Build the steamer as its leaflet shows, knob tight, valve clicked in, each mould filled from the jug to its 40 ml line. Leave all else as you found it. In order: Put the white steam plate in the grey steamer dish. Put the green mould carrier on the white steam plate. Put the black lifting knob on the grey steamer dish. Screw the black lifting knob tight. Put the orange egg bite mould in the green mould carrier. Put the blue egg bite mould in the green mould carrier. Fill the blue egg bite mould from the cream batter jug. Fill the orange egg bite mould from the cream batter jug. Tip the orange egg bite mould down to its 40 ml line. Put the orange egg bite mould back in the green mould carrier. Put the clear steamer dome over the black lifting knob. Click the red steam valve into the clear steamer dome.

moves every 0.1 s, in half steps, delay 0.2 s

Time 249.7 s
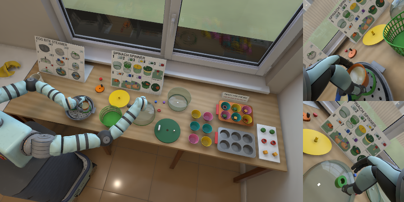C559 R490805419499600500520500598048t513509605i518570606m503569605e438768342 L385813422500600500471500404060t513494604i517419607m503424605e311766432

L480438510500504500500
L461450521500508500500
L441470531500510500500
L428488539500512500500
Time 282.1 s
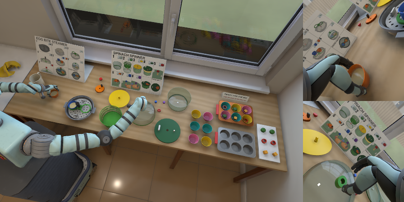C559 R490805419499600500520500598048t513509605i518570606m503569605e438768342 L316830457500600500447500415059t512497605i518422607m504427605e229780433

hold
hold
hold
hold
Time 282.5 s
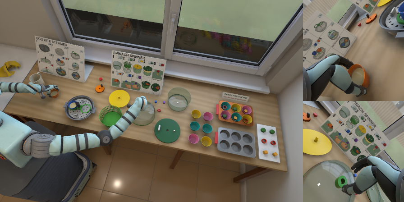C559 R490805419499600500520500598048t513509605i518570606m503569605e438768342 L316830457500600500447500415059t512497605i518422607m504427605e229780433

hold
hold
hold
hold
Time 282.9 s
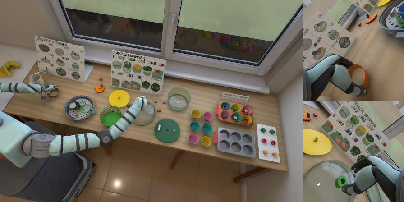C559 R490805419499600500520500598048t513509605i518570606m503569605e438768342 L316830457500600500447500415059t512497605i518422607m504427605e229780433

hold
hold
hold
hold
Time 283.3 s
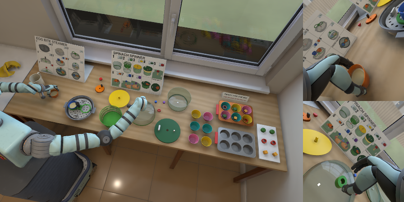C559 R490805419499600500520500598048t513509605i518570606m503569605e438768342 L316830457500600500447500415059t512497605i518422607m504427605e229780433

hold
hold
hold
hold
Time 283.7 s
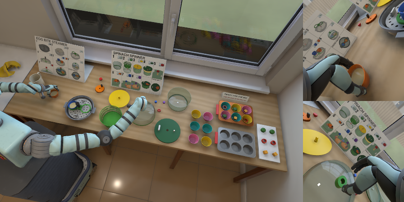C559 R490805419499600500520500598048t513509605i518570606m503569605e438768342 L316830457500600500447500415059t512497605i518422607m504427605e229780433

hold
hold
hold
hold
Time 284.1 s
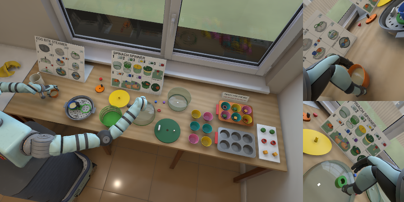C559 R490805419499600500520500598048t513509605i518570606m503569605e438768342 L316830457500600500447500415059t512497605i518422607m504427605e229780433

hold
hold
hold
hold
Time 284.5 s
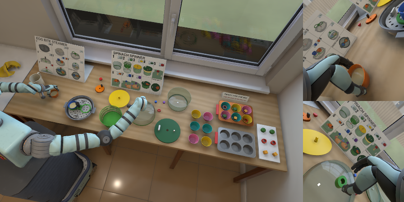C559 R490805419499600500520500598048t513509605i518570606m503569605e438768342 L316830457500600500447500415059t512497605i518422607m504427605e229780433

Lt501493501m500507500
hold
hold
hold
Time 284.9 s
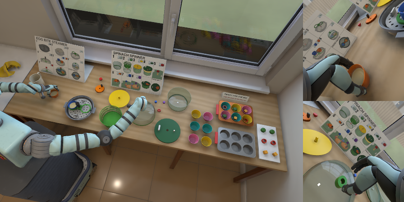C559 R490805419499600500520500598048t513509605i518570606m503569605e438768342 L316830457500600500447500415059t513497605i518422607m504427605e229780433

hold
hold
Lt499494500m500508499
hold
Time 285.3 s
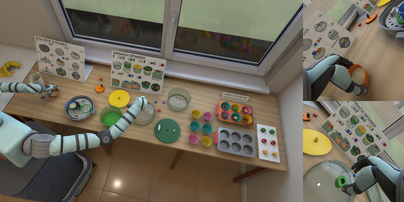C559 R490805419499600500520500598048t513509605i518570606m503569605e438768342 L316830457500600500447500415059t514497605i518422607m503427606e229780433

L499490497
L501466496e502480511
L511444493
L531438483500496500500
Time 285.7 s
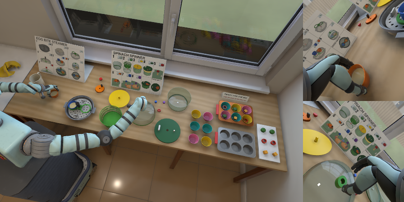C559 R490805419499600500520500598048t513509605i518570606m503569605e438768343 L316829457500600500447500415059t513497605i518422607m503427606e229778434

L549440472500494500500
L559442469500494500500
L564446467500492500500
L564448467500492500500
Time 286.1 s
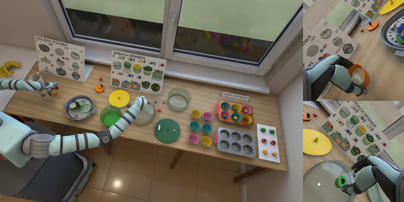C559 R490805419500600500520500598048t513509605i518570606m503569605e438767343 L323817454500600500449500414059t513497605i518422607m503427606e236778438

L562448466500494500500
L563452464500494500500t498494500
L567458465500494500500
L569464464501492498500
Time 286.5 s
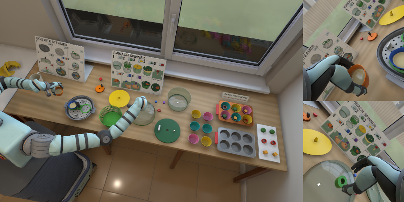C559 R490805419500600500520500598048t513509605i518570606m503569605e438767343 L337806447500600500454500411059t513497605i518422607m503427606e255778443

L572472463501492498500
L572478461500492500500
L573486459500492500500
L573492459499492497500
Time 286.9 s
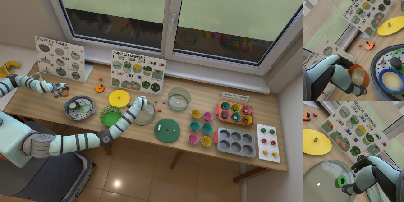C559 R490805419499600500520500598048t513509605i518570606m503569605e438767342 L353799439500600500459500409059t512497605i518422607m503427606e276774445

L572498461499492497500
L574504462501492498500
L570512460501492498500e575480466
L562526466501494498500e561484468
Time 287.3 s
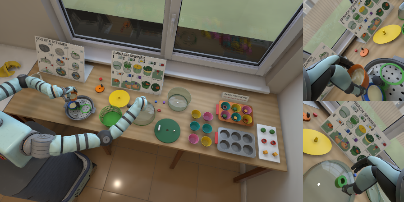C559 R490805419499600500520500598048t513509605i518570606m503569605e438767342 L370798431500600499465499406059t512497605i518422607m503428606e296770440

L549538474501496498500e544504464
L529544484e522520472
L510548491e506524481
L499544497499500497500
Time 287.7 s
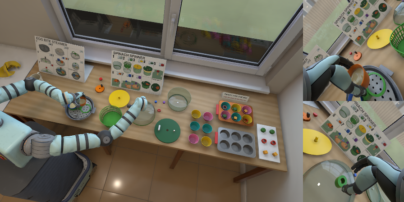C559 R490805419499600500520500598048t513509605i518570606m503569605e438768342 L385804423499600500470500405059t512497605i518422607m503428606e310767432

L496536499
L498518499
hold
Lt501494500m501506499
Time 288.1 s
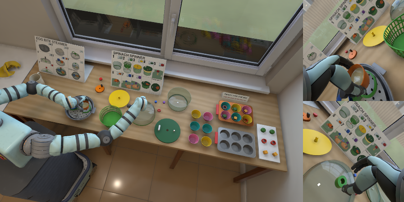C559 R490805419500600500520500598048t513509605i518570606m503569605e438767342 L386814422500600500471500404059t512497605i518422607m503428606e310772429

hold
hold
hold
L494496500
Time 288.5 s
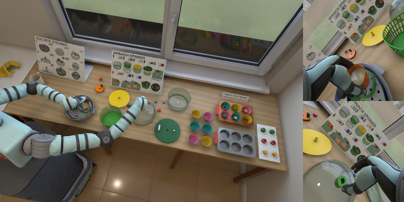C559 R490805419499600500520500598048t513509605i518570606m503569605e438767342 L386815422500600500470500404059t512497605i518422607m504428606e310772429

hold
hold
hold
hold
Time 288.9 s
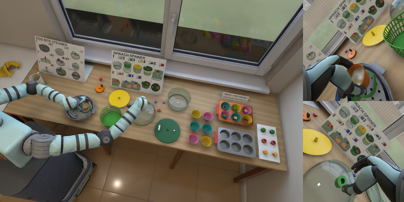C559 R490805419499600500520500598048t513509605i518570606m503569605e438767342 L386815423500600500470500404059t513497605i518422607m504428606e309772430

hold
hold
hold
hold
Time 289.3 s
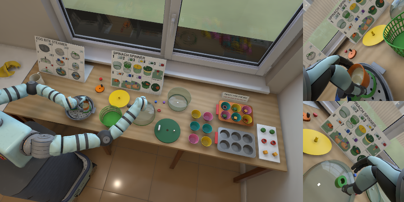C559 R490805419499600500520500598048t513509605i518570606m503569605e438767342 L386815423500600500470500404059t513496605i518422607m504428606e309772430

L497496497505500497500
L495498496508500494500
L496498494506500494500
L497498497506500496500
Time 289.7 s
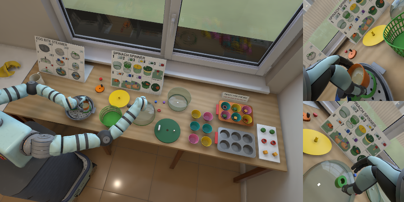C559 R490805419499600500520500598048t513509605i518570606m503569605e438767342 L386815422501600501470502404059t513496605i518422607m504428606e309772429

L497500497
L496502499
L496504499
L496506499
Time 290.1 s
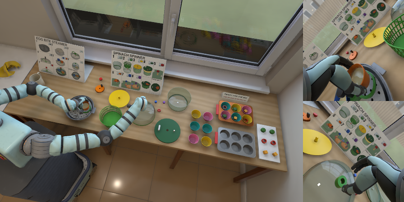C559 R490805419499600500520500598048t513509605i518570606m503569605e438767342 L386816422504600505471506405058t513496605i518422607m504428606e309773429

L494508498
L494508500
L494508500
L494508500
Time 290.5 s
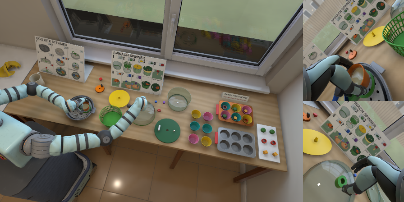C559 R490805419499600500520500598048t513509605i518570606m503569605e438767342 L386818422504600505470506405058t513496605i518422607m504428606e309774429

L496506501
L496506499
L494506498
L494506500
